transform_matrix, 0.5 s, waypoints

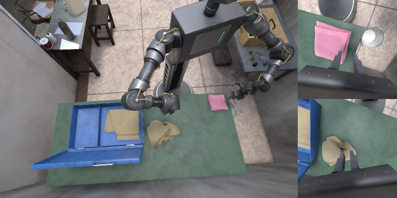R 363 -322 252, 0 0 -100, -21 98 0, 16. L 414 264 92, -5 -19 -98, 26 95 -19, 33. Base. Camera 594 -524 1333, -32 9 -94, 35 94 -3
right matrix: -0.978 -0.208 0.001 0.363 -0.208 0.978 0.000 -0.322 -0.001 0.000 -1.000 0.252; gripper: 0.016
left matrix: -0.964 0.261 -0.050 0.414 0.265 0.946 -0.187 0.264 -0.001 -0.193 -0.981 0.092; gripper: 0.033
base: 0.000 0.000 0.000

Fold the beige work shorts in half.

right matrix: -0.978 -0.208 0.001 0.363 -0.208 0.978 0.000 -0.323 -0.001 0.000 -1.000 0.252
left matrix: -0.959 0.265 0.098 0.380 0.264 0.964 -0.027 0.206 -0.102 0.000 -0.995 0.152
